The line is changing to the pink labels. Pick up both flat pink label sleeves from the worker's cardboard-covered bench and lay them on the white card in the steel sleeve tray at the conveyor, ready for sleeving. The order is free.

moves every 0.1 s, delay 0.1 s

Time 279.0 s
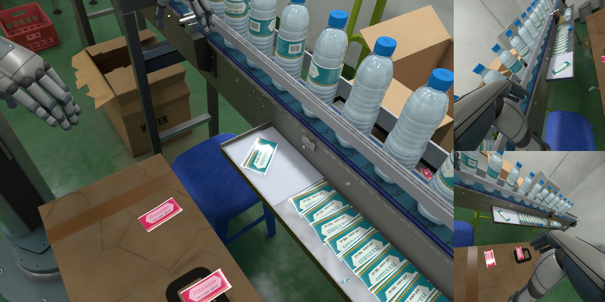C548 R429595356500600501597500475093t515490622i521603619m504605623r487605619l472601598e327536323 L476608441499600500403500524093t515510622i521397619m504395623r487394619l472398598e381518430

hold
Lm500501500
Li498500500m500515501r500508502l500502501
Li496500500m500539494r500536501l501519507
Li495500500m501558477r501558485l504543503
Lm502551466r503561464l508560482
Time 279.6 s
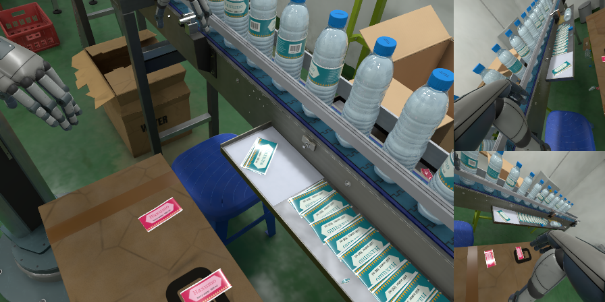C548 R429595356500600501597500475093t515490622i521603619m504605623r487605619l472601598e327536323 L476608441499600500403499524080t515510622i518397619m504434617r487429620l473418605e381518430

Lm502530470r504539462l509549468
Li499500500r503516472l506526473
Lm501503493
Lm500501498l502501494
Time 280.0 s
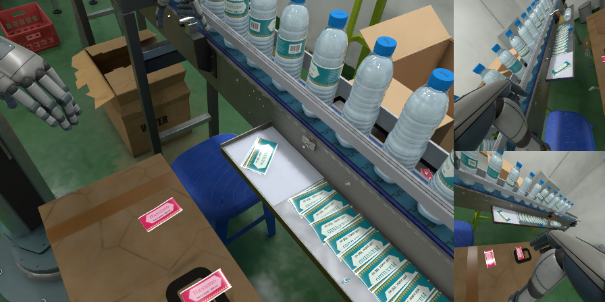C548 R429595356500600501597500475093t515490622i521603619m504605623r487605619l472601598e327536323 L476608441499600500403500524065t515510622i516397619m506463588r491468581l480467576e381518430

L500502499r500501498l501501495
L500508496501500501500r500500498l501500496
L499519490503501502500e509500503
L497531482504502503500r500500499e514500507
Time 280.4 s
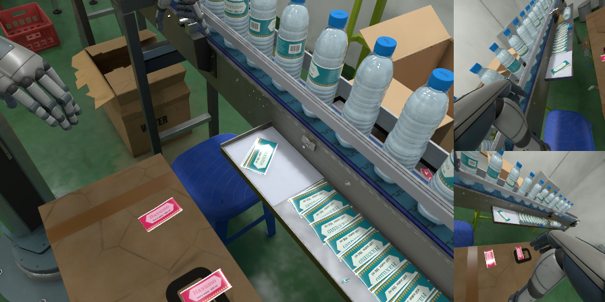C548 R429595356500600501597500475093t515490622i521603619m504605623r487605619l472601598e327536323 L476612439498600502403498524065t515510622i516397619m506464587r491468578l481467571e383518431

L495540474505503504500l501500500e519501507
L491545467505504503500e523503507
L487546459504506502500e525504509
L482543453503507501500e526505511
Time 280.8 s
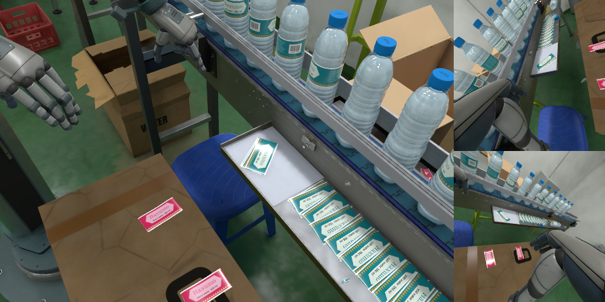C548 R429595356500600501597500475093t515490622i521603619m504605623r487605619l472601598e327536323 L472631426493599509405491530065t515510622i516397619m506464587r492469578l482467570e393519433

L478536448501507498500
L476527445499507496500
L476518446496506496500
L478509449494505496500e523507514
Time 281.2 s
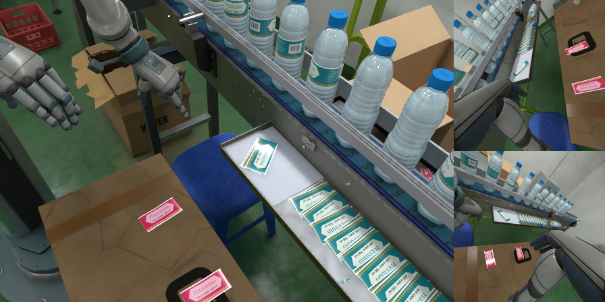C548 R429595356500600501597500475093t515490622i521603619m504605623r487605619l472601598e327536323 L462643403498600510408495540065t515510622i516397619m506464587r492469578l482467570e403522437

L480501455493504495500e521507515
L485497466493502496500e516505512
L489496476494501497500e512504508
L494497487e507503505
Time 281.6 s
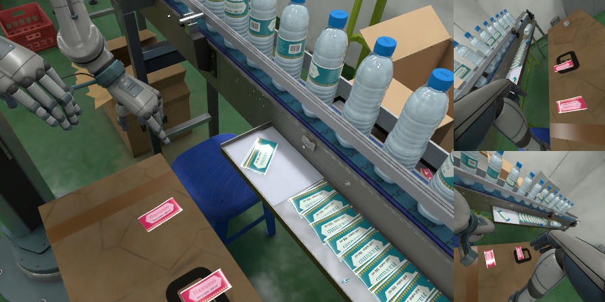C548 R429595356500600501597500475093t515490622i521603619m504605623r487605619l472601598e327535323 L456643387505600501410504543065t515510622i516397619m506464587r492469578l482467570e409525441

Le503501503
hold
hold
hold
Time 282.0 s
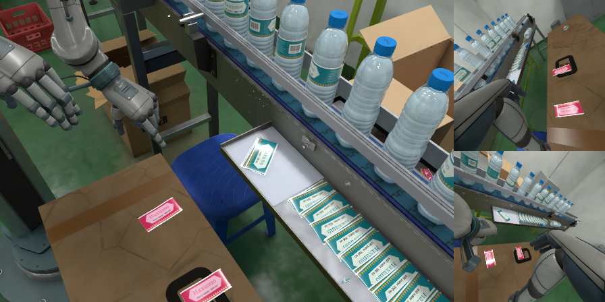C548 R429595356500600501597500475093t515490622i521603619m504605623r487605619l472601598e327536323 L455643386505600500410504543065t515510622i516397619m506464587r492469578l482467570e410525442

L502505495498504497500t500491500i500507502
L504511488496508494500t500488500i500511503
L505515484495510492500t500488500
L506517482493512491500t500489500i500508502
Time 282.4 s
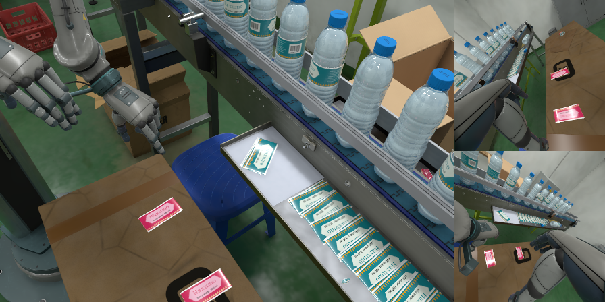C548 R429595356500600501597500475093t515490622i521603619m504605623r487605619l472601598e326536323 L457647381512599495415513552049t515499622i516406621m506464587r492469578l482467570e417530442

L506519480492513490500t500488500i500508501
L507520479492514490500t500490500i499509501
L507519479492514489500t500493500i499509501
L507519480492513489500t500503500i500509501r500500499
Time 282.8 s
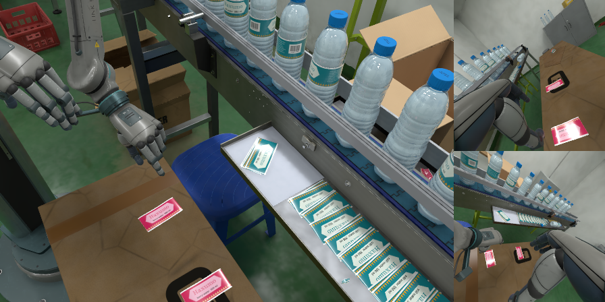C548 R429595356500600501597500475093t515490622i521603619m504605623r487605619l472601598e326535323 L460655372524595480431531565032t515487622i515416623m506464587r492469578l482467570e429543442

L506518482493512491500t500501500i501511500m500501497r500501496l501501498
L505516485494511492500t500502500i500501500m500499500r500500499l500500501e515530500
L505513488495509493500t500497500m500500501l500500501e512525501
L504509491496506495500t500496500r500500501
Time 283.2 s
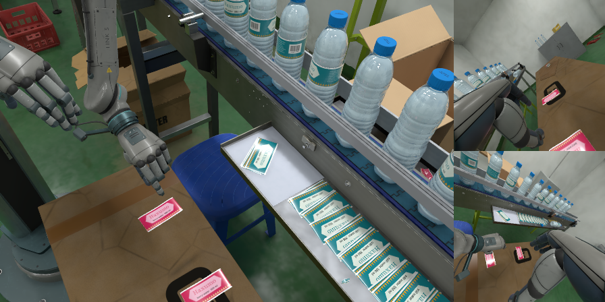C548 R429595356500600501597500475093t515490622i521603619m504605623r487605619l472601598e327536323 L463661364531590468446544572031t515489622i515422623m506464586r492469577l482468570e435556441

L502505495498503497500
hold
Lm500500499
hold
